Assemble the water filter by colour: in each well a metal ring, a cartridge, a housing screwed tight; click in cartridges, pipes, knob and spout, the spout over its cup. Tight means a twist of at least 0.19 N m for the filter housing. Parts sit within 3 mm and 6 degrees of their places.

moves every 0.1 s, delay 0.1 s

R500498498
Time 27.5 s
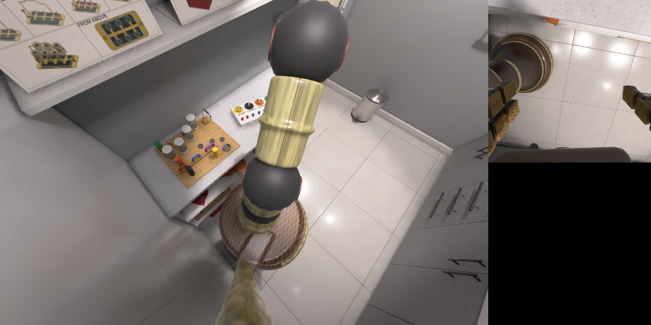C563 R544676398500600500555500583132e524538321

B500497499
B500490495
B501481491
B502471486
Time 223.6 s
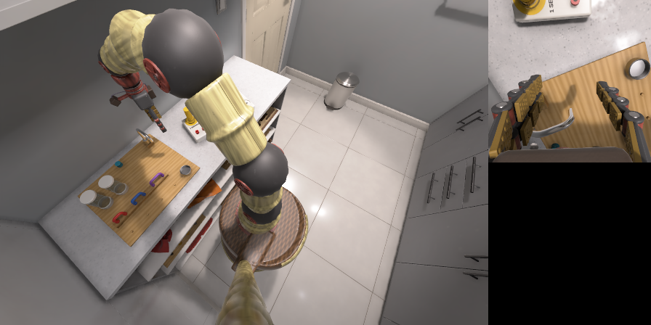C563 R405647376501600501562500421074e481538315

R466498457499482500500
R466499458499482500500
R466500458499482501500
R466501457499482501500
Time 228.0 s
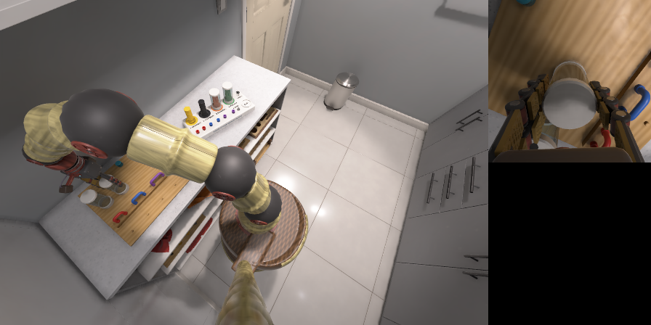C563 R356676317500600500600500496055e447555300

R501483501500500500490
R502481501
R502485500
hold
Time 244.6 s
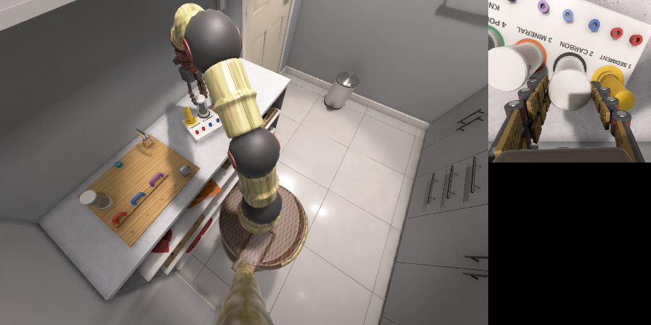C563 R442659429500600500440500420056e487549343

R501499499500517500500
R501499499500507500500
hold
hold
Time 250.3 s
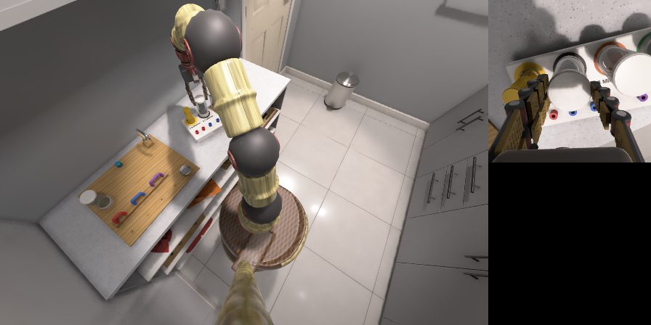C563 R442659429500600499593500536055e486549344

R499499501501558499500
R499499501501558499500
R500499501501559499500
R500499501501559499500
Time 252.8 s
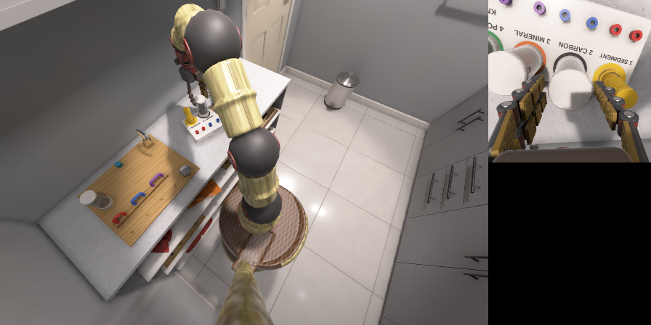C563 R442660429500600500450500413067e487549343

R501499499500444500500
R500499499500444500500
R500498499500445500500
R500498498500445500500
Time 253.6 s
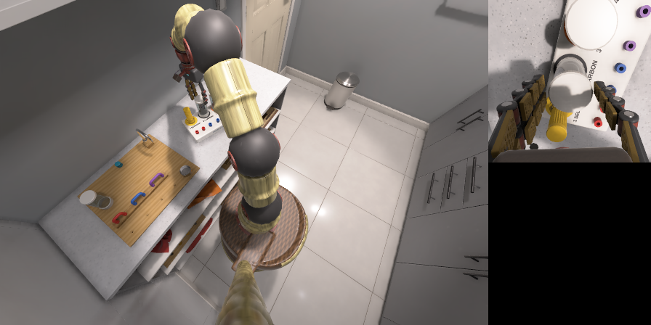C563 R442660429500600500588500453067e487549343

R500498499500445500500
R500498498500445500500
R501498498500445500500
R501498498500445500500
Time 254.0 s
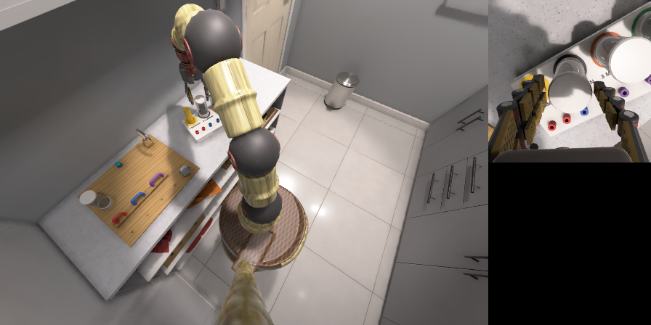C563 R442660429500600500596500529067e487549343

R500498499500444500500
R500498499500444500500
R500499499500445500500
R501498498500445500500
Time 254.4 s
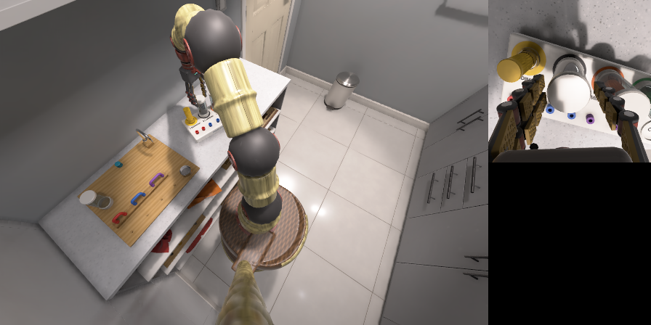C563 R442660429500600500545500589067e487549343

R501498498500445500500
R500498499500445500500
R500498499500444500500
R500498499500444500500
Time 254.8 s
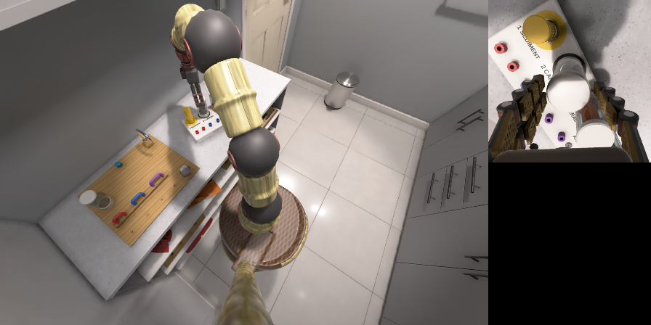C563 R442660429500600500468501595067e487549343

R500498498501445500500
R500498498500445500500
R500498498500445500500
R500498499500445500500
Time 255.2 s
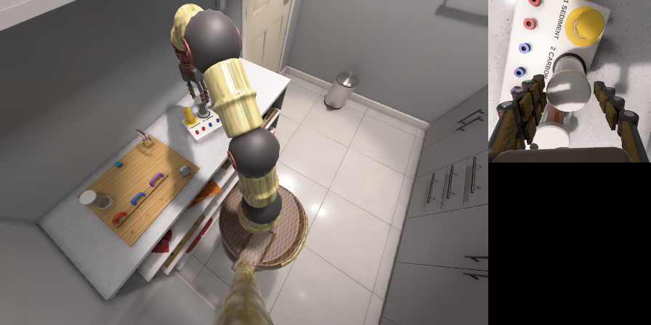C563 R442660429501600500410501543067e487549343

R501498499500447501485
R501498498500462501500
R501498498500480500500
hold
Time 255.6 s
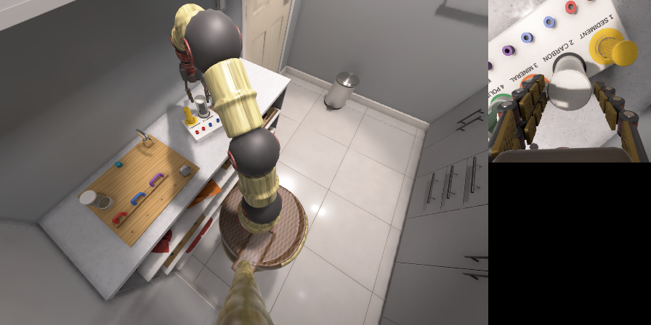C563 R442660429500600500402500482067e487549343

R500498499500498500500
hold
R500499499500501500500
R500500499500508500500
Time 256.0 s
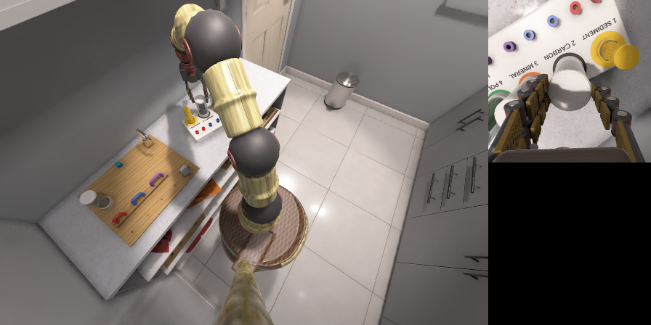C563 R442660429500600500402500478056e487549343

R500501499500518500494
R500501499500534500500
R500501499500549500500
R500501498501557500500
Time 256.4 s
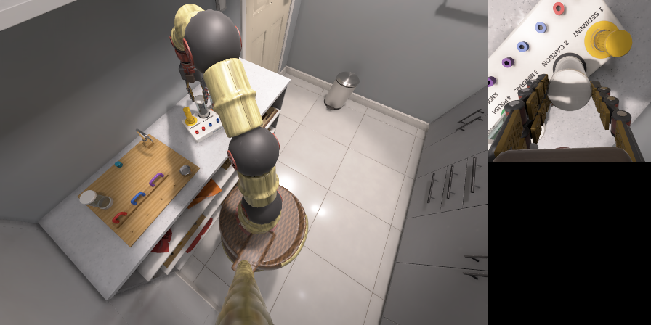C563 R442660429500600500401500513056e486549344

R500501498501558500500
R499501499500558500500
R499501499500558500500
R499500499500559500500
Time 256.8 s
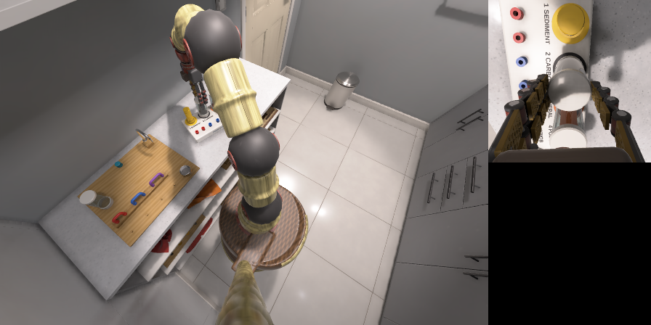C563 R442660429500600500442500581056e486549344

R499500499500559500500
R499500499501558500500
R498500500501558500500
R498500500501558500500
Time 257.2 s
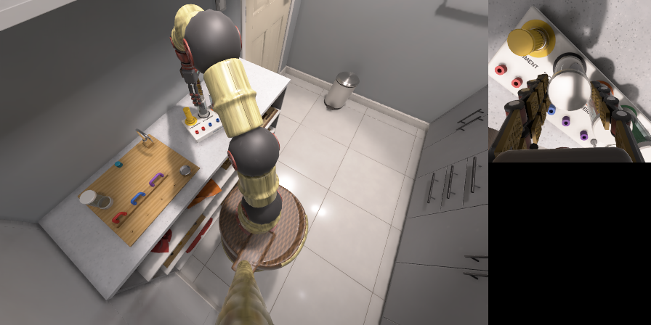C563 R442660429500600500520500598056e486549344

R498500500501559500500
R499500501501559500500
R499500501501558500500
R499500501501558500500
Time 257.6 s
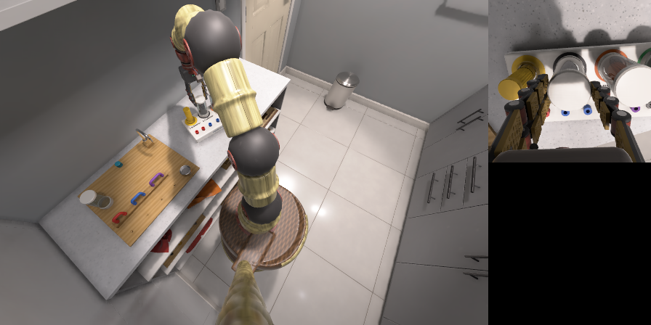C563 R442660429500600499586500551056e486549344

R499500501501558499500
R499499501501558499500
R500499501501559499500
R500499501501559499500
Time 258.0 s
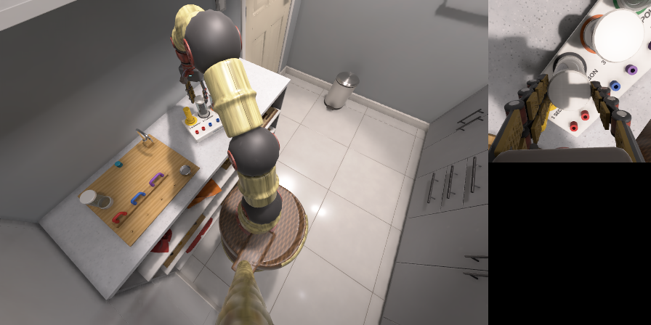C563 R442660429499600499596501472056e486549344

R500499501501558499500
R500499501500558499500
R501499501500558499500
R501499501500559499500
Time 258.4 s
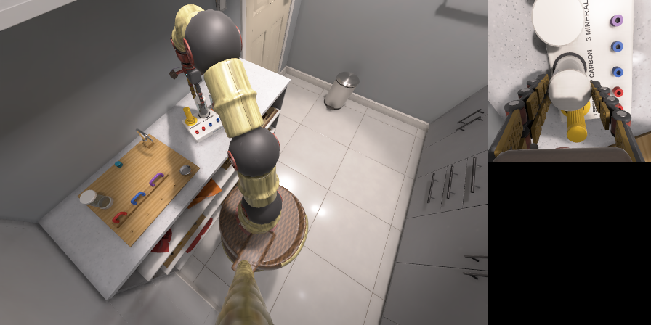C563 R442660429499600500545501411056e487549344

R500499500500557499500
R500499500500546499500
R500498500501530500500
R501498500501516501500
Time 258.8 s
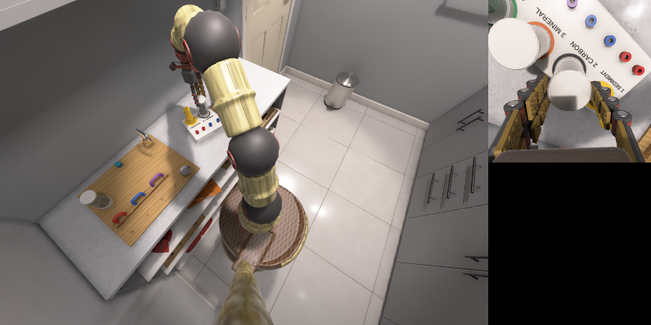C563 R442660429501600499483499401057e486550344

R500498500501508501500
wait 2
R500499500501503500500
R500499500501502500511
R500500500500501500500
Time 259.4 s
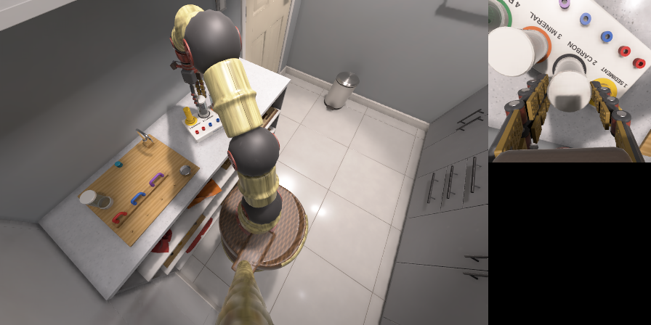C563 R442660429500600500477500403055e486549344

R500500500501500500500
hold
R500499499500500500500
hold
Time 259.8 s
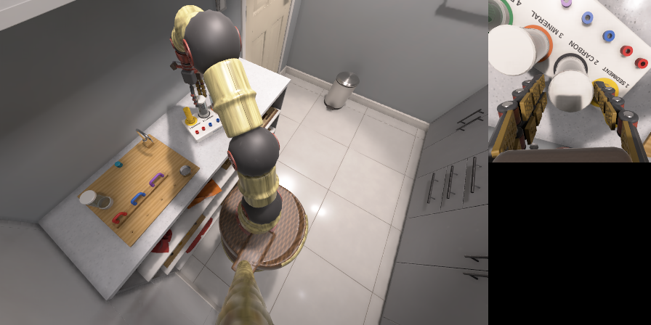C563 R442661429500600500477500403067e487549343

hold
hold
hold
R500490498
R500482498
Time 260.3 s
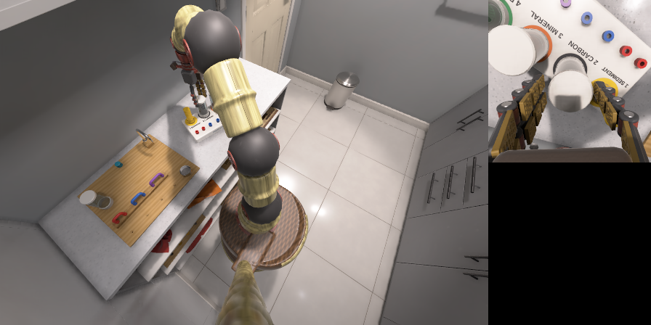C563 R442661429500600500477500403067e487549343

R498476496
R496477493500500500507
R493483489500498500500
R491490487500495500500
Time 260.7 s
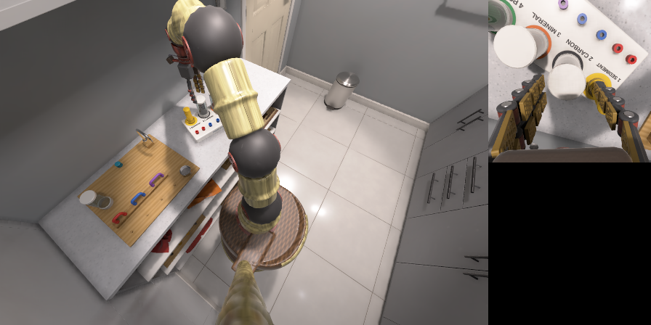C563 R441652427500600500477500403067e487547341

R489494483500490500500
R486494479500486500500
R480495472500483500500
R475495467500481500500
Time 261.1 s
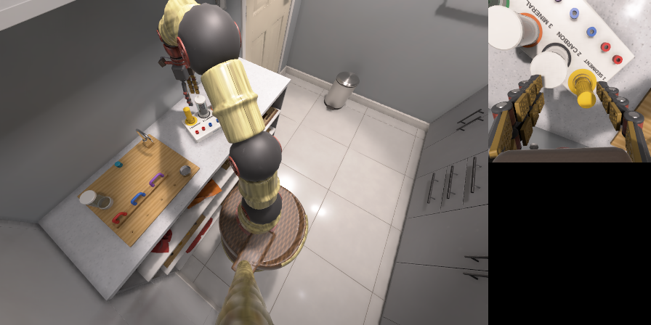C563 R435650420500600500493500400074e487545336

R473496463500480500500
R473496462500480500500
R473496462499480500500
R473495463499480501500
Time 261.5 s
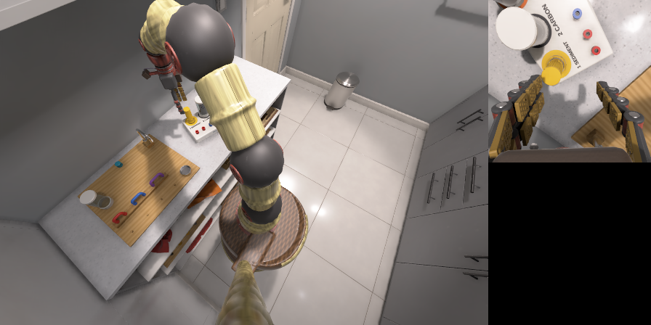C563 R424649406501600501521501402074e485542329

R473496463499480501500
R473496463499480500500
R473496462499480500500
R472497463500480500500
